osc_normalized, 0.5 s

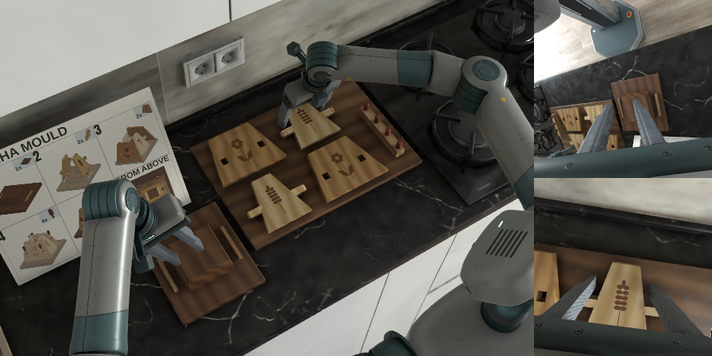R 767 -83 29, 24 0 -97, 0 -100 0, 101. L 458 379 260, -4 -38 -92, 9 92 -38, 40. Base. Camera -123 567 1430, 46 -29 -84, -51 -86 1

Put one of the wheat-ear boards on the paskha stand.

[0.000, -0.001, 0.005, -0.005, 0.004, -0.007, -0.03, 0.000, 0.000, 0.000, 0.000, 0.000, 0.000, 0.38, 0.000, 0.000, 0.000]
